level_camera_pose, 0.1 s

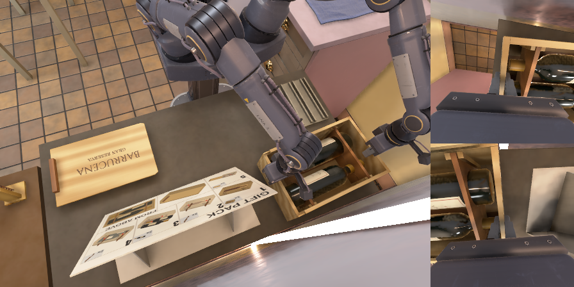R 216 737 210, 0 100 0, -91 0 -41, 9. L 528 732 297, 0 100 0, -91 0 -41, 10. Base. Camera 1625, 4 92 40, 100 -4 0
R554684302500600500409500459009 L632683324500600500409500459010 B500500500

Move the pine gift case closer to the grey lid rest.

R554683302500600500409500459000 L633681324500600500409500459000
